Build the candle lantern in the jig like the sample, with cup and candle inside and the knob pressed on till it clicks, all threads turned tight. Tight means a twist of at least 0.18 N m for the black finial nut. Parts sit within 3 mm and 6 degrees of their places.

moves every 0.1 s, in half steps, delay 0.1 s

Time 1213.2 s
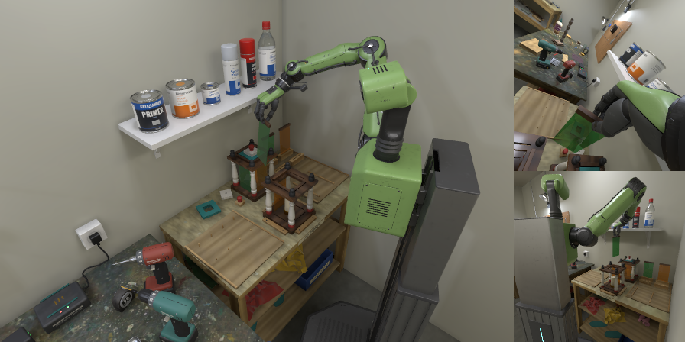C536 R498643539479598499414481454007t516536624i524558626m507558625r490537559e595581534

hold
hold
hold
hold
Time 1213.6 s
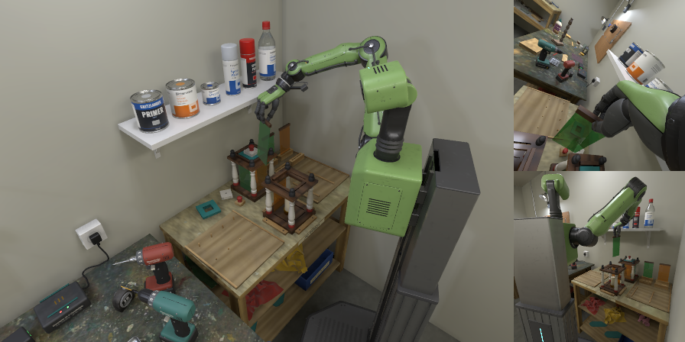C536 R498643540479598499413481454007t516536624i524558626m507558625r490537559e595581534

R509504484498494498500
R518510463498488494500
R531514438497478488500
R544516424497472484500
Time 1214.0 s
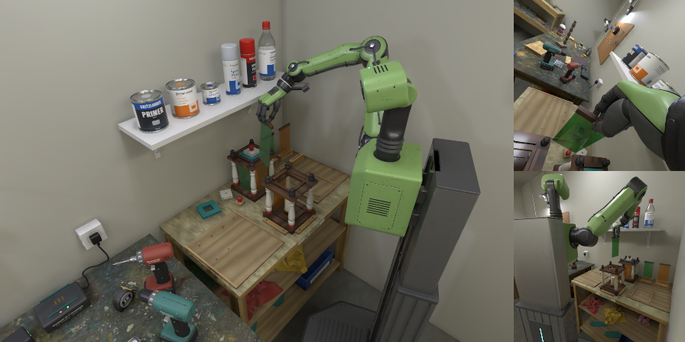C536 R501645535482598497416482449007t516536624i524558626m507558625r490537559e596580533

R552520417497468484500
R550524423497468488500
R537526446500474494500
R520522469502482500500
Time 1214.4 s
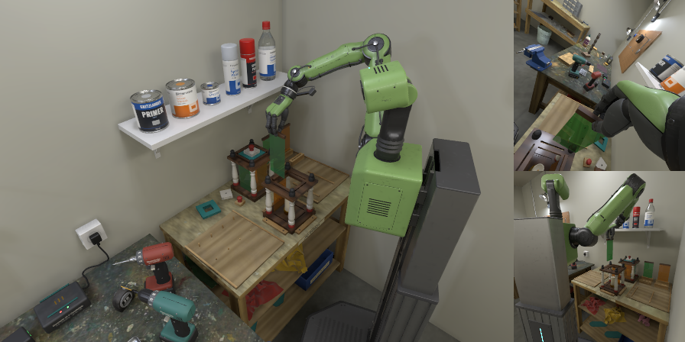C536 R511650518492599493428489432007t516536624i524558626m507558625r490537559e597579531

R507514488502490502500
hold
R500500500
hold
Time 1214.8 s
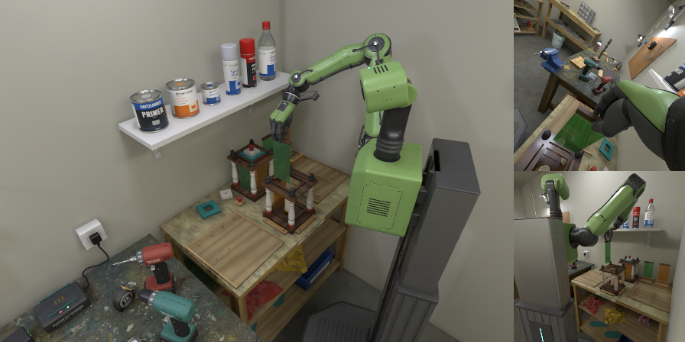C536 R513652516492599493432490427007t516536624i524558626m507558625r490537559e597579531

hold
hold
hold
hold
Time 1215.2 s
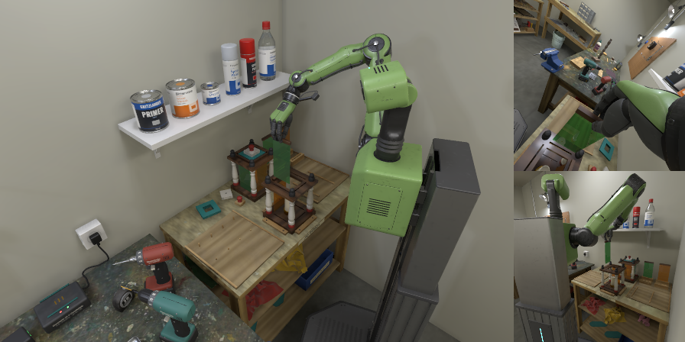C536 R513652516492599493432490427007t516536624i524558626m507558625r490537559e597579531

hold
R500508498
R498518498
R498524498
R498522498500498500500
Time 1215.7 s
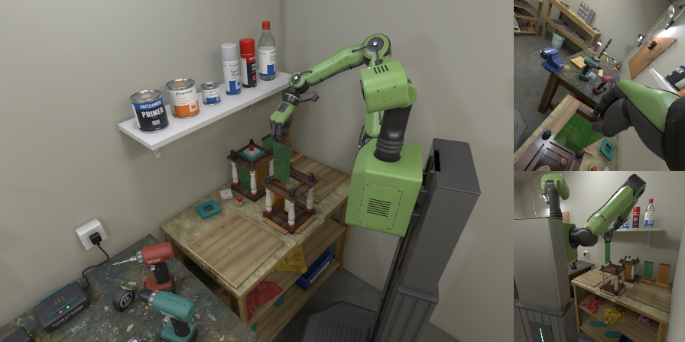C536 R513654516492599493432490427007t516536624i524558626m507558625r490537559e596579532

R500514498
hold
hold
hold
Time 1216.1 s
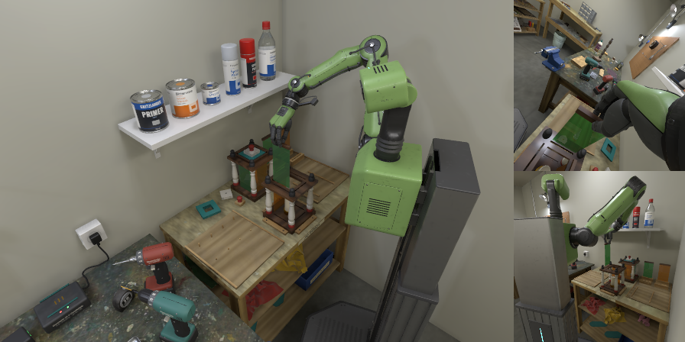C536 R513657515492599493433490427007t516536624i524558626m507558625r490537559e595580533

hold
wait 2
R500504500
R500516500e498516498
R500530500e500530498
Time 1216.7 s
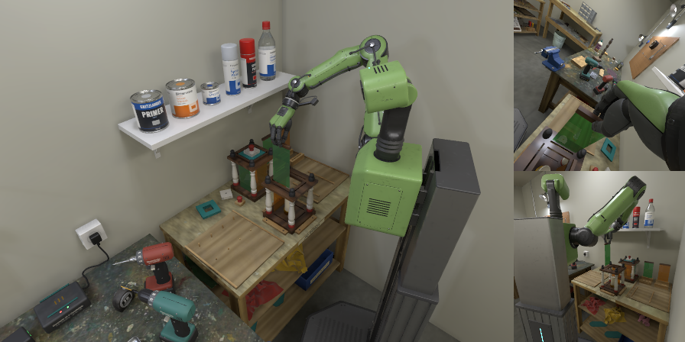C536 R513657515492599493433490427007t516536624i524558626m507558625r490537559e595580533

R500534500e502536496
R500524500e502524498
Re500510498
hold
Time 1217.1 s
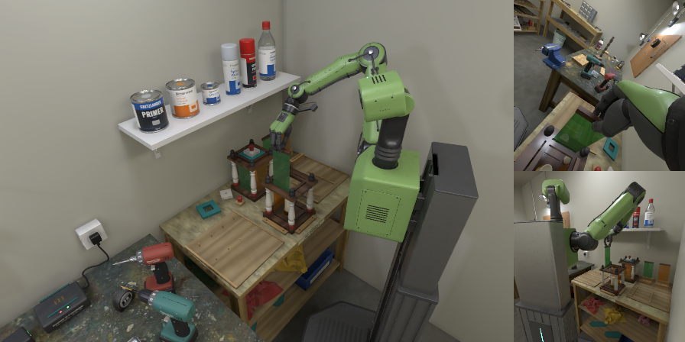C536 R513664515492599493433490427007t516536624i524558626m507558625r490537559e595587533

hold
hold
hold
R500504500e500504498
R500516498e500516498
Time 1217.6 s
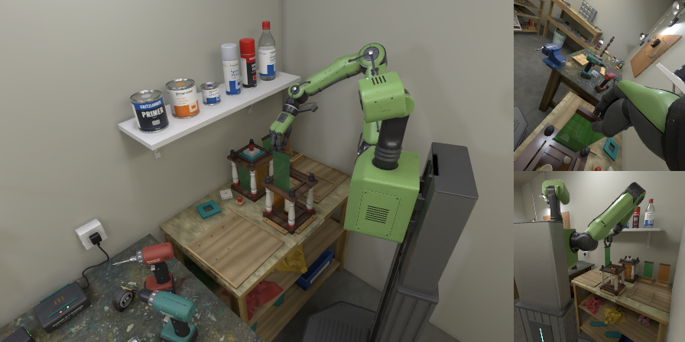C536 R513664515492599493433490427007t516536624i524558626m507558625r490537559e595587533

R500530498e500530498
R500542500e498540500
R500552502e494546502
R500548500e496544500
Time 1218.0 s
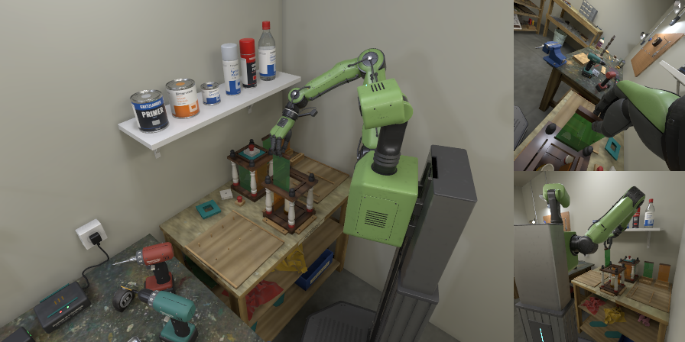C536 R513670515492599493433490427007t516536624i524558626m507558625r490537559e595592533

R500542500e500542498
R500542500e500542498
R500544500e498542498
R500542500e500540498
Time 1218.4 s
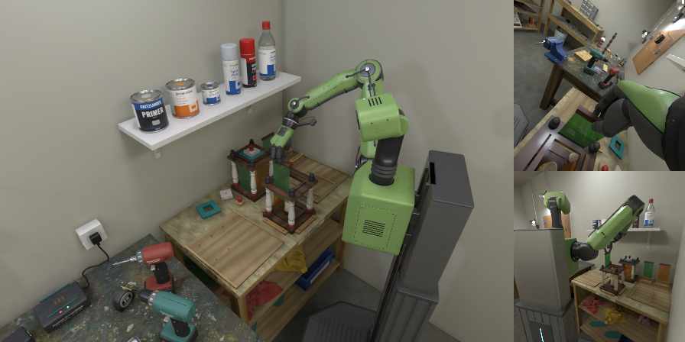C536 R512681515492599493433490427007t516536624i524558626m507558625r490537559e594604533

R500540500e500540498
R502540498e500540498
R502540498e500540498
R500540500e500540498
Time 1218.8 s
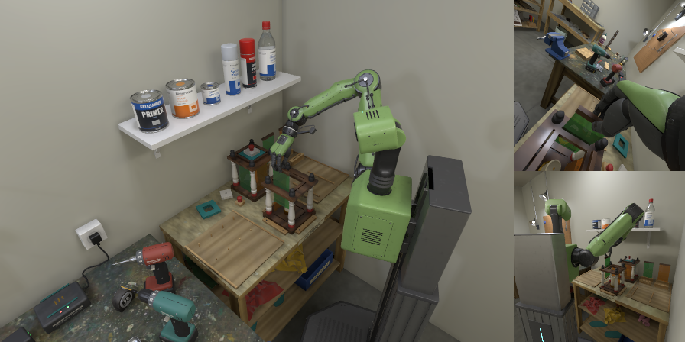C536 R513689515492599493433490427007t516536624i524558626m507558625r490537559e594611533

R500540500e500540498
R500536500e502538496
R500524500e504532494
Re504516496
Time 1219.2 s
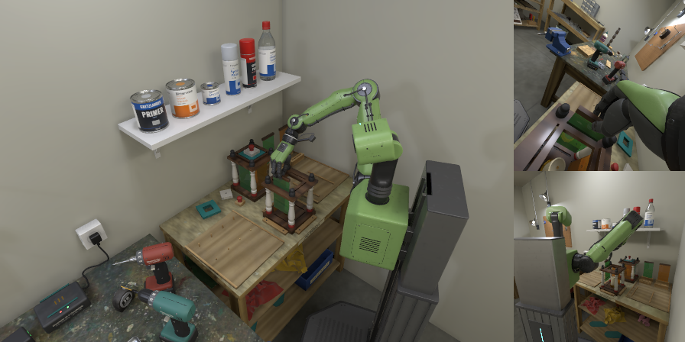C536 R513697515492599493433490427007t516536624i524558626m507558625r490537559e594620533

hold
hold
hold
hold
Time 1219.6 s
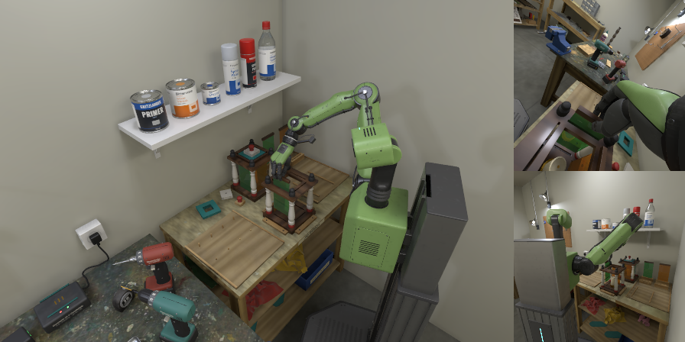C536 R513698515492599493433490427007t516536624i524558626m507558625r490537559e595621533

R500502500
R500512500e500512498
R500528500e500528498
R500542500e498540498
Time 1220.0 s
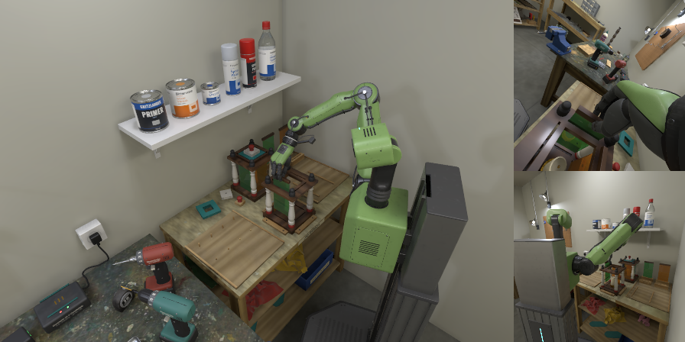C536 R513700515492599493433490427007t516536624i524558626m507558625r490537559e595624533

R500546500e498542500
R500540498e500540498
R500524498e504530496
R500508500e502514496
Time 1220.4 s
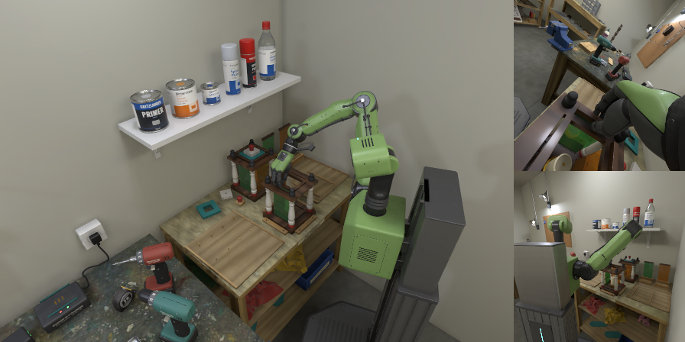C536 R513708515492599493433490427007t516536624i524558626m507558625r490537559e595631533

R500500500
hold
hold
hold
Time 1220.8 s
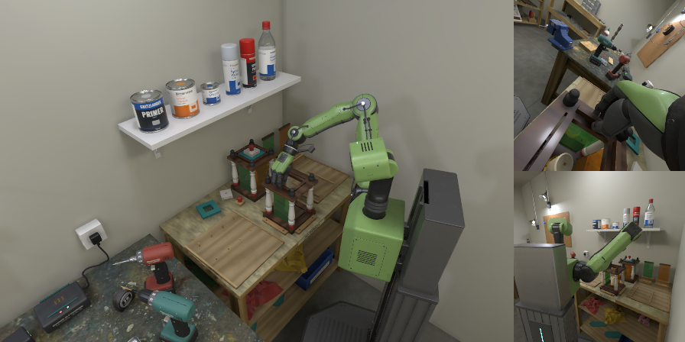C536 R513709515492599493433490427007t516536624i524558626m507558625r490537559e595633533

Rt501511497i499495499m500495498
Rt500501500i500499500m500499500
Rt500499500i500501500m500501500
Rt500498500i500503500m500503500
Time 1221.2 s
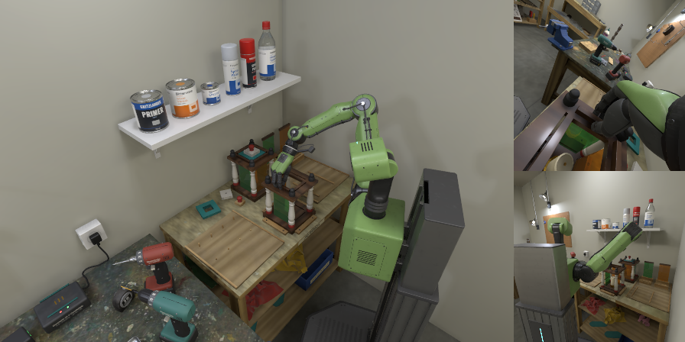C536 R513710515492599493433490427009t516534625i524559626m507558626r490537559e595633533

Rt500497499i500504499m500504499
Rt500495500i500506500m500506500r500501502
Rr500501504
Ri500503500r500501504
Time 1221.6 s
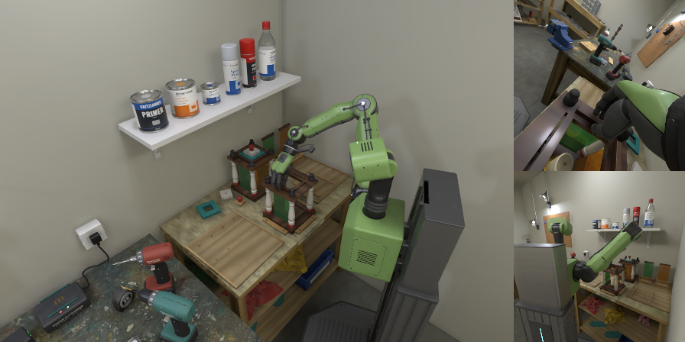C536 R513709515492599493433490427018t515531624i524563626m507563625r490538559e595633533

Rr500501504
Rr500502504
hold
hold
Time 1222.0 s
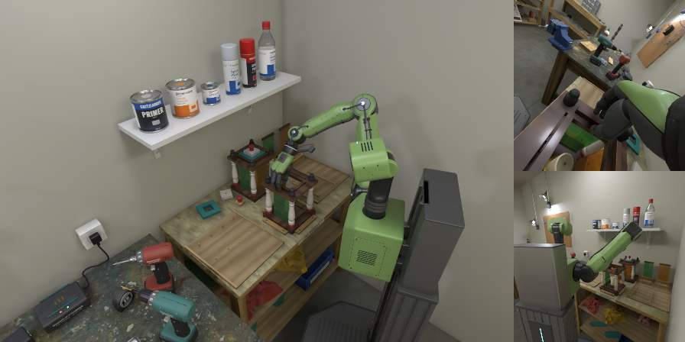C536 R513709515492599493433490427021t515529625i524565625m507565626r490539565e595633533

hold
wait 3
R500486500500502500500t500498500i500502500m500502500
R500470500502506500500
R500458498502508500500e517484481
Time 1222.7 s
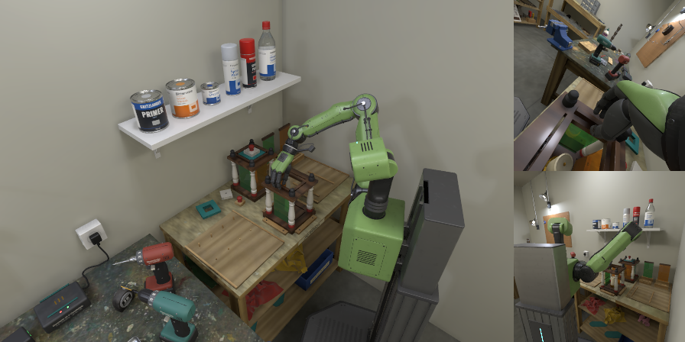C536 R512708515492599493432490427023t515528625i524566625m507566626r490540566e595633532

R498452502500510500500t500499500
R487442523496520502500
R476438547490530502500
R466444576484536503500
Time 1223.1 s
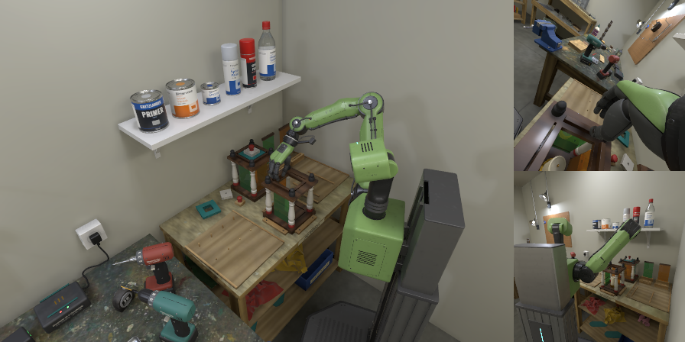C536 R511697518491599493424488436025t515527625i524567625m507567626r490540566e599629529

R463458596482540505500e495524526
R463476610482540503500
R472488616480540503500
R480494617480540503500
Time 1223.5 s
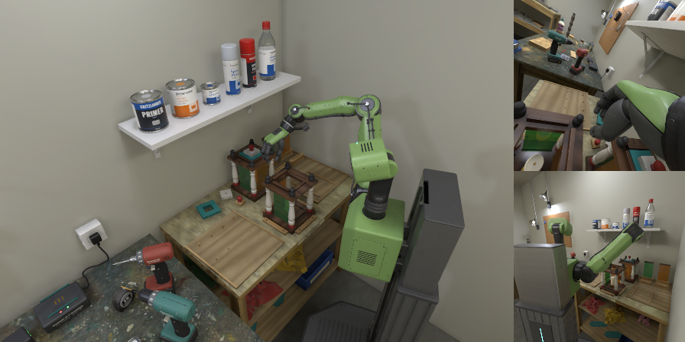C536 R503688542484597482409478466025t515527625i524567625m507567626r490540566e598636535

R488502617480540501500
R496510618482540501500
R504518618482538501500
R514526615482538499500
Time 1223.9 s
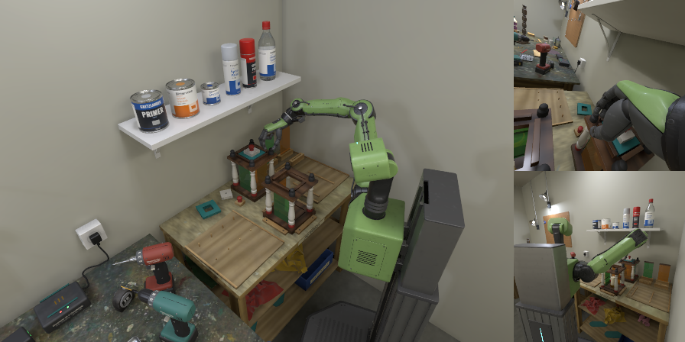C536 R502690566477594474403475496025t515527625i524567625m507567626r490540566e596645542

R522532613484538497500
R529540609484536497500
R539548602482536495500
R547556596482536493500
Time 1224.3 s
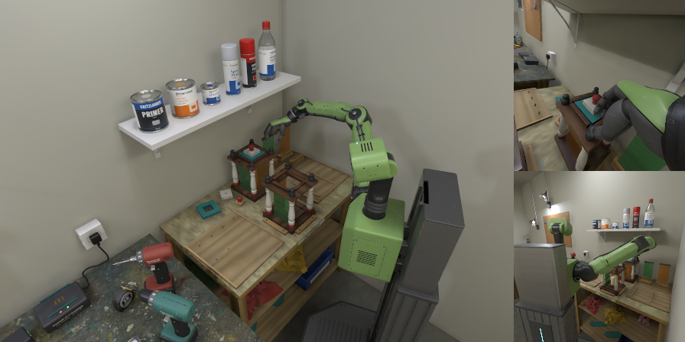C536 R509698589471590468406479526025t515527625i524567625m507567626r490540566e595654547

R552560588482534493500
R556560577484532493500
R558558569486530493500
R549548552490524493500
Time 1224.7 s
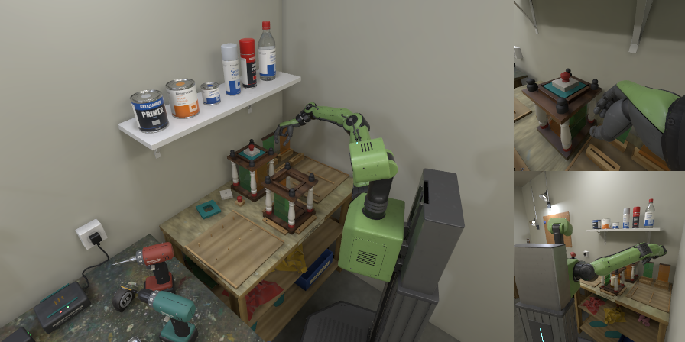C536 R521711605467587464414488550025t515527625i524567625m507567626r490540566e595664551

R536534536492518494500
R517516517
hold
hold
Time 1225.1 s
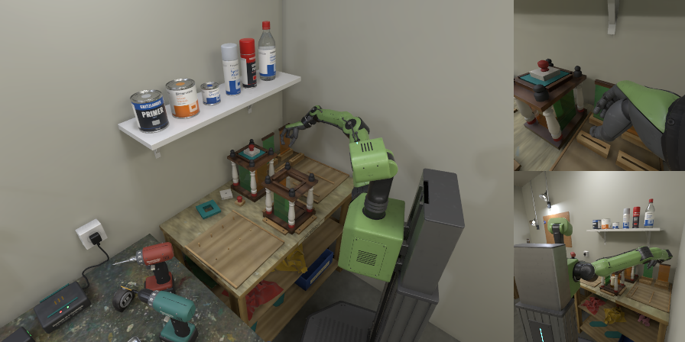C536 R526715610466586463418492557025t515527625i524567625m507567626r490540566e596667552

hold
hold
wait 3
R498494498
R498482500e498482500
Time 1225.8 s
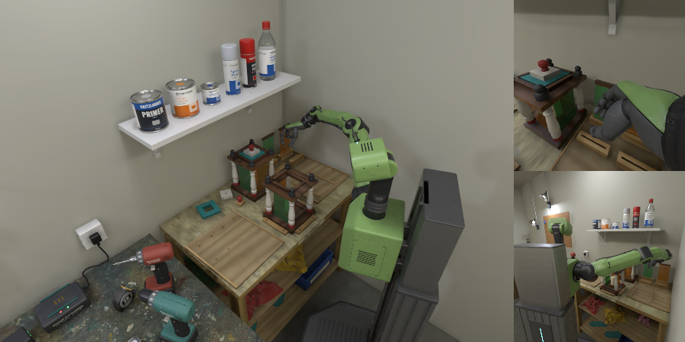C536 R525715610466587463418492557025t515527625i524567625m507567626r490540566e596667552

R500466500e498466500
R500454498e498456500
R500448498e498454500
R500450500e498454500
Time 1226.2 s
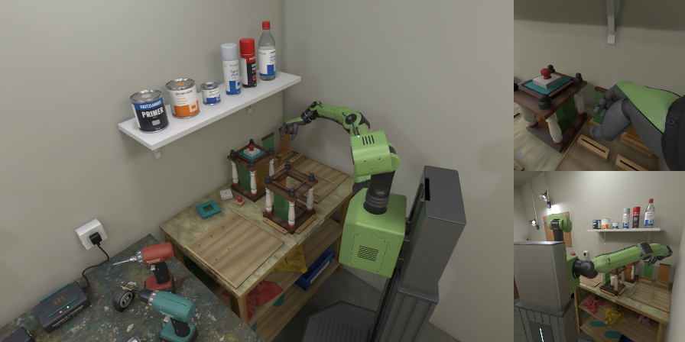C536 R525707610466587463418492557025t515527625i524567625m507567626r490540566e595661552

R500456500e498456500
R500460500e500458500
R500458498e500458500
R500464498e500460500
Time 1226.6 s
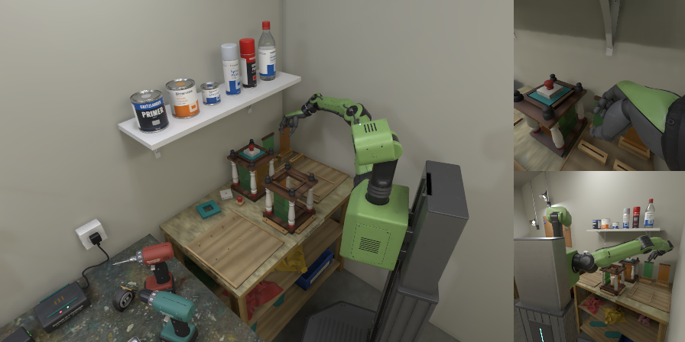C536 R525698610466587463418492557025t515527625i524567625m507567626r490540566e595652552

R500478498e502470502
R502494500
hold
hold
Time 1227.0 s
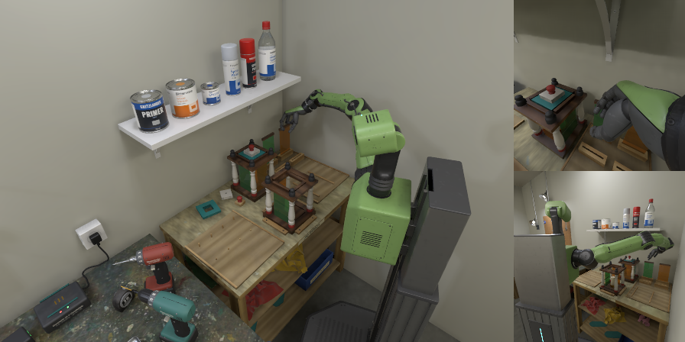C536 R525694610466587463418492557025t515527625i524567625m507567626r490540566e596646552

hold
hold
B500500505
B500500519
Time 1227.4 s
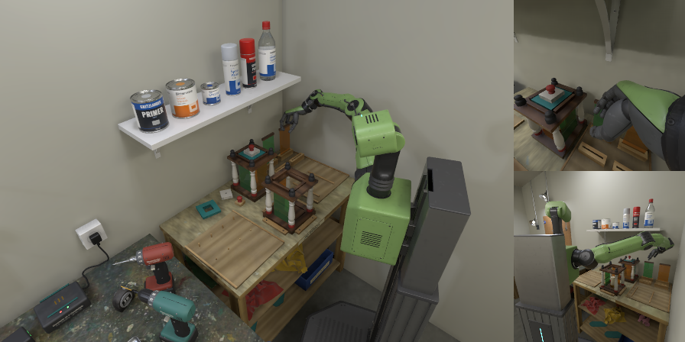C536 R525694610466587463418492557025t515527625i524567625m507567626r490540566e596646552

R496500498 B500500538
R494500496500500498500 B500500551
R494498496 B500500553
R498498498 B500500544
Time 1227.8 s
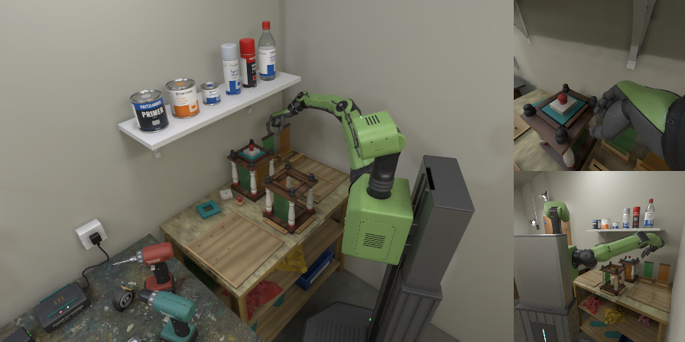C536 R504694601471587459412493547025t515527625i524567625m507567626r490540566e584646552

B500500526
R504500502
R506500504
hold
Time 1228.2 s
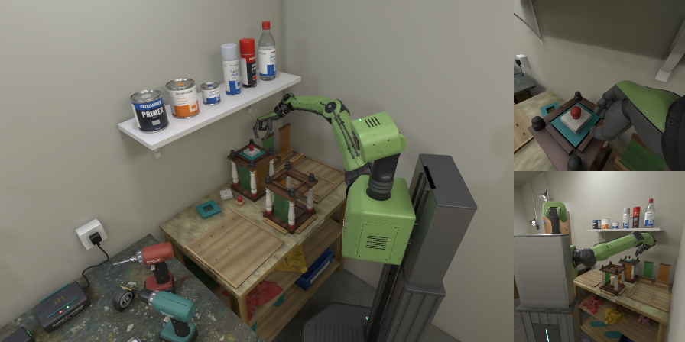C536 R493694595474587458409493541025t515527625i524567625m507567626r490540566e572645551

hold
hold
R503504514502506498500
R508512532504512494500
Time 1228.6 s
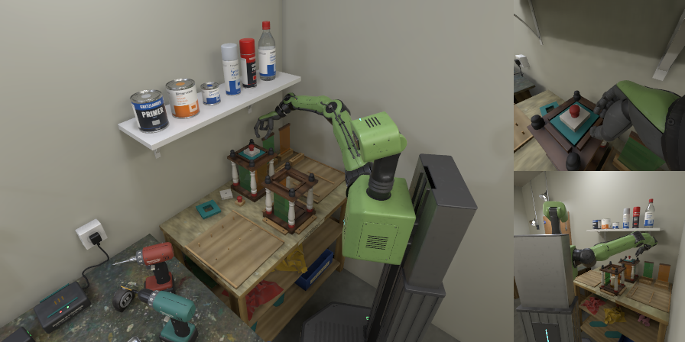C536 R494694596474587458409493541025t515527625i524567625m507567626r490540566e573646551

R515518555507520490500
R522520573513526487500
R528520587517530485500
R531516591519532483500
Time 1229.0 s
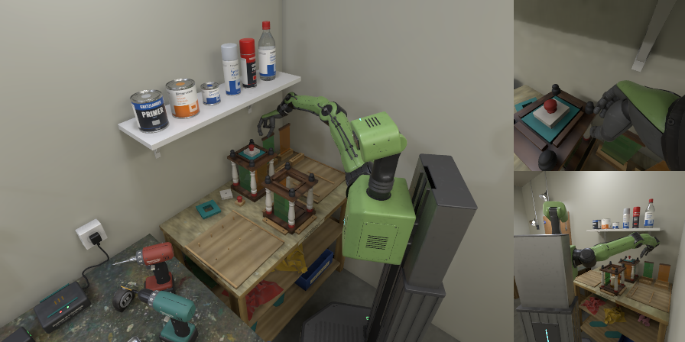C536 R498698609475591468416496555025t515527625i524567625m507567626r490540566e569648551

R530508589521532485500
R528502581523530487500
R523498561519522489500
R514498541514516491500
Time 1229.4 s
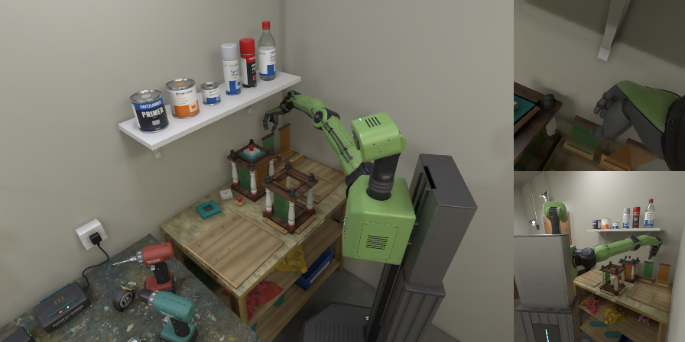C536 R504700627480597487430495571025t515527625i524567625m507567626r490540566e562653551

R507498522508508496500
hold
hold
hold
hold
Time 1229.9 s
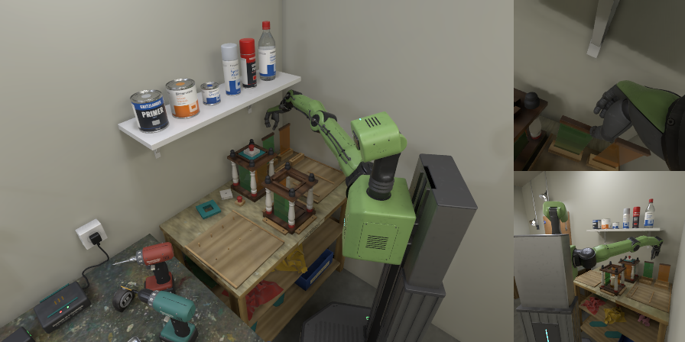C536 R506700631482598493434493574025t515527625i524567625m507567626r490540566e560656551

R489512489500494496500
R479524479500488494500
R475536475500488494500
R481542479500492494500
R489540489
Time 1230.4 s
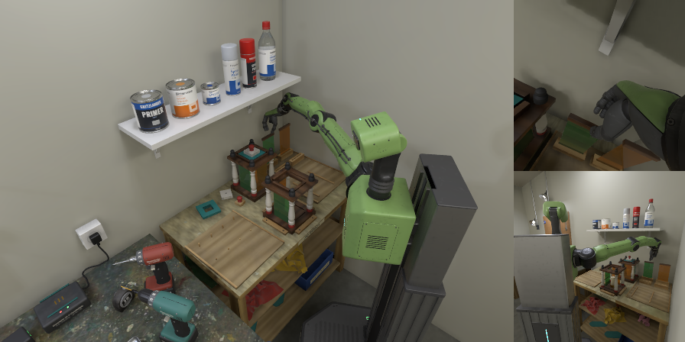C536 R503704628485599492429495570025t515527625i524567625m507567626r490540566e559656551

R498532496
R502516500500502500500
R500504500
hold
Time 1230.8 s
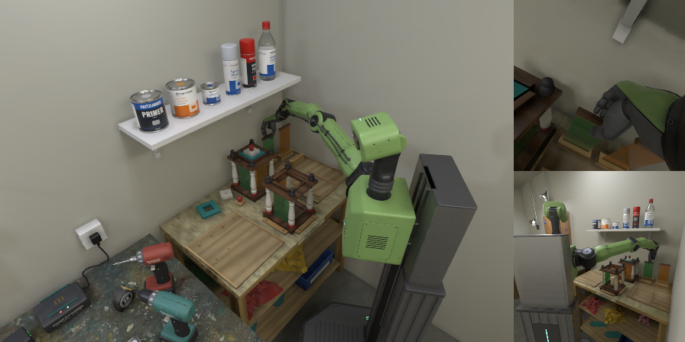C536 R502711627487599492429497570025t515527625i524567625m507567626r490540566e559656551

hold
Rt500505500i500496500m500495500
Rt500506500i500495500m500494500
Ri500495500
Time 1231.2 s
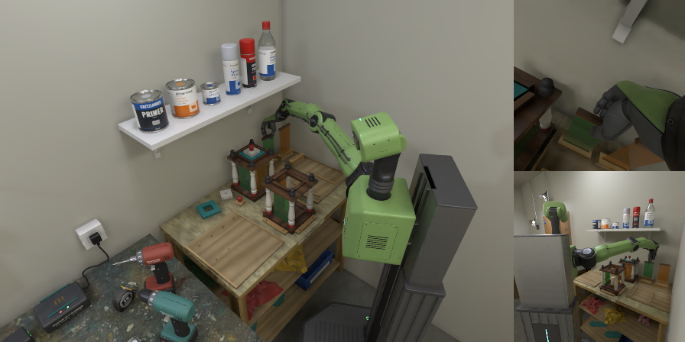C536 R501711627487599492429497570024t515527625i524567625m507566626r490540566e559656551

Rt500505500i500494500m500494500
Rt500505500i500495500m500494500
Rt500505500i500494500m500494500
Rt500500499i500494500m499499500
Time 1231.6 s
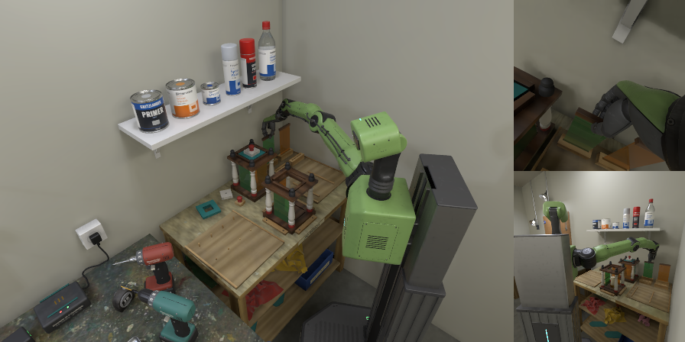C536 R501711626487599492429497570011t515534625i524559626m507559626r490540566e559656551

Rt500505498i500498499m499497498
Rt501513496i499496498m499494497r500500498
Rt502522493i498494497m500491496r500500497
Rt502523492i498491496m500490495
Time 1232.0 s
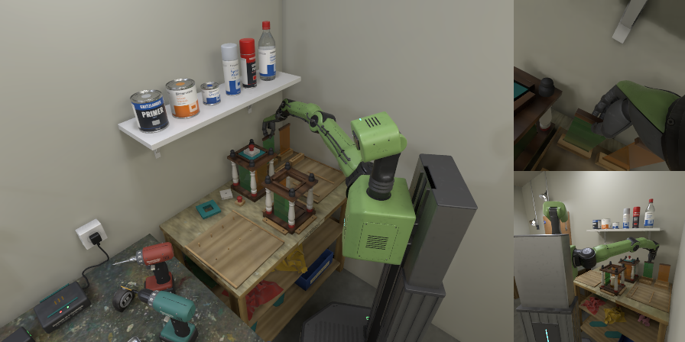C536 R501711627487599492429497570008t515534624i524557626m506557626r490540565e559656551

Rt502521492i498490496m499489495r500500497
Rr500500497
hold
Rr500500497
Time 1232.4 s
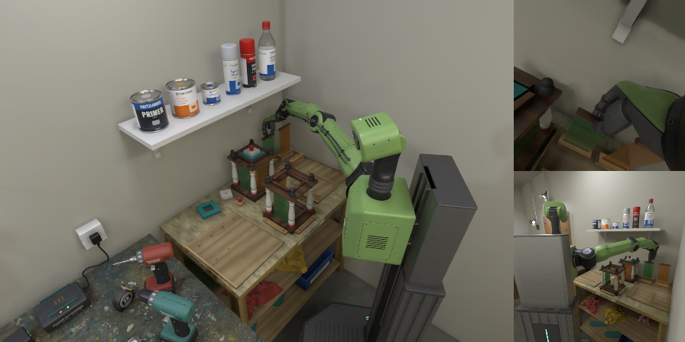C536 R501711626487599492429497570007t515536624i524557625m506557626r490540561e559656551

Rr500497498
hold
hold
hold
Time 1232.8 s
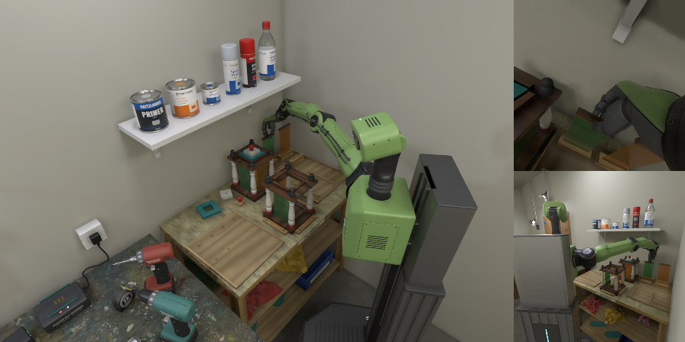C536 R501711627487599492429497570007t515536624i524557625m506557626r490538559e559656551

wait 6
R500494500
R500482500e502482500
R500464498e502464500
R500454498e502454500
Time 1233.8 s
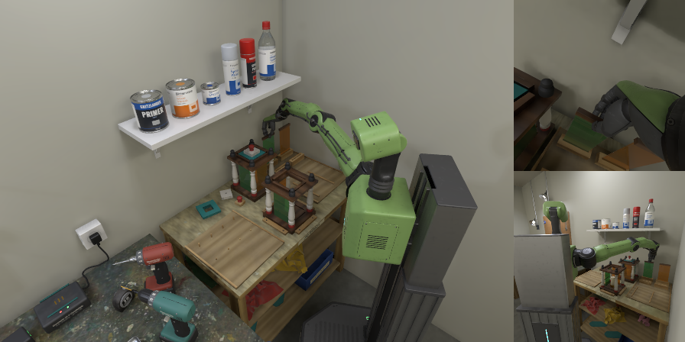C536 R501710627487599492429497570007t515536624i524557625m506557626r490537559e558655551

R502456498e502456500
R500468500e502466500
R500484500e502482500
hold
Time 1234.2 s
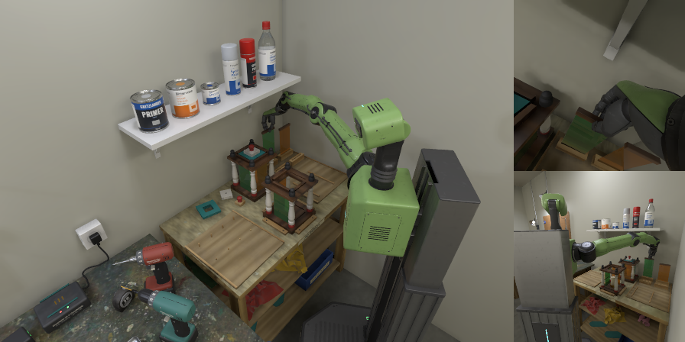C536 R502701627487599492429496570007t515536624i524557625m506557626r490537559e559646551

hold
hold
hold
B499500500
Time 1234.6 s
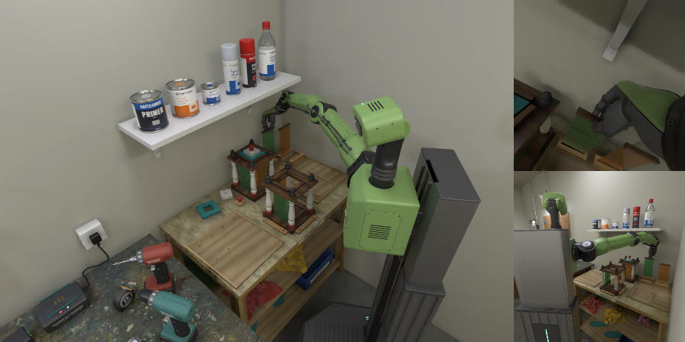C536 R502701627487599492429497570007t515536624i524557625m506557626r490537559e559646551

B492500500
B478500500
B463500500
B451500500
